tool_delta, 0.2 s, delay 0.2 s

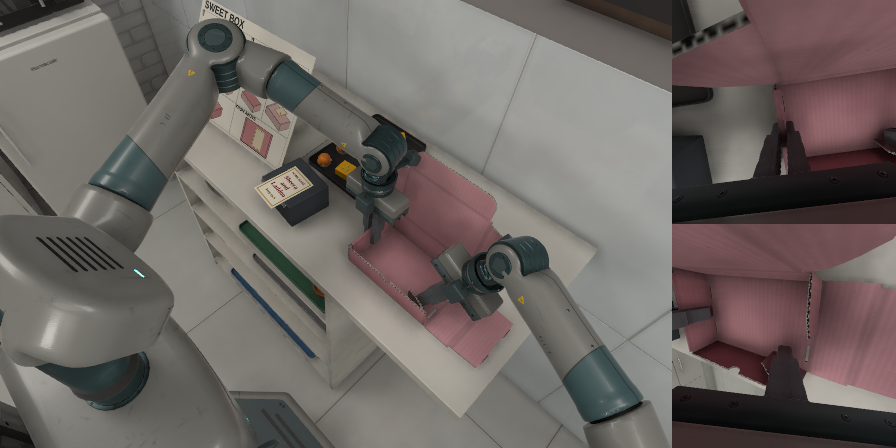R 171 796 396, -40 89 20, 57 41 -71, 0. L 78 789 551, 0 100 0, 68 0 -73, 9. Camera 819, 0 80 59, 100 0 0

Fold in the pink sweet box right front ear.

R490493506500500500501 L500500501500500500491
